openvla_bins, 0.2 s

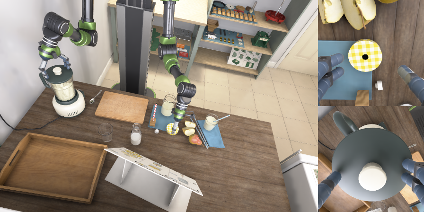R -511 -177 972, -12 62 78, 62 -56 54, 94, tips 0 -56 146, 12 56 147, -12 55 147. L 92 107 1117, -13 62 78, -26 73 -63, 83, tips 0 51 146, 12 -49 146, -12 -49 147. Base. Camera 1010, 12 -62 -78

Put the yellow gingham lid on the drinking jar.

133 118 116 126 129 127 191 128 128 128 128 128 128 128 128 128 128 128 128 128 128 128 168 128 128 128 128 128 128 128 128 128 128 128 128
